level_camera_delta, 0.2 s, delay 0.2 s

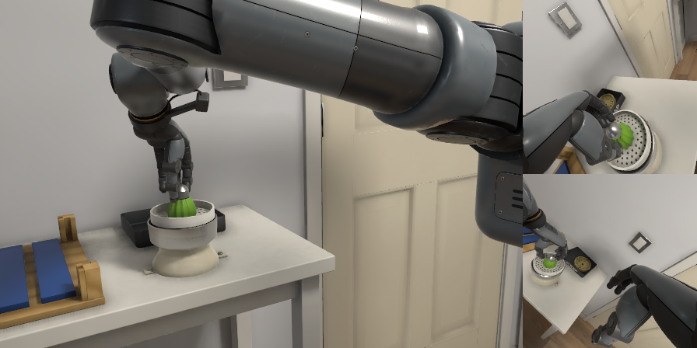R 109 31 829, 1 100 0, -57 1 82, 75, tips 16 1 124, 28 92 125, 6 92 124, -13 40 66. L -150 207 810, 2 100 -1, -4 -1 -100, 37, tips 17 -20 123, 26 -74 124, 6 -73 124, -15 -74 121. Base. Camera 344, -1 22 97, 100 4 0

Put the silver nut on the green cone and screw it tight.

R500500500t500501500i500500500m500500500r500500500 L504500500500427500499t500500500i500500500m500499500r500500500 B500500500
